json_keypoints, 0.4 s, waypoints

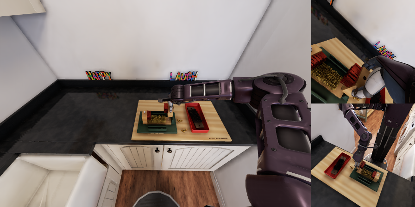R 557 -127 172, 0 0 -100, 100 -10 0, 49, tips 13 6 105, 20 67 105, 6 67 105, -9 35 48, -18 34 43. Camera 133 -8 619, 71 -5 -70, -7 -100 0
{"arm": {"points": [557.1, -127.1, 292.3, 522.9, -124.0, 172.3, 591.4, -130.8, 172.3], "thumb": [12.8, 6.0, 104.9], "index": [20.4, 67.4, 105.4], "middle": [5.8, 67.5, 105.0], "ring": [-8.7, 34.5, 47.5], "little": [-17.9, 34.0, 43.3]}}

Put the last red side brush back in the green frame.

{"arm": {"points": [556.7, -127.2, 230.3, 529.7, -124.7, 110.3, 583.7, -130.0, 110.3], "thumb": [15.4, 43.3, 96.3], "index": [18.6, 47.9, 101.4], "middle": [4.5, 46.9, 98.8], "ring": [-8.4, 34.2, 48.0], "little": [-17.5, 34.0, 43.3]}}
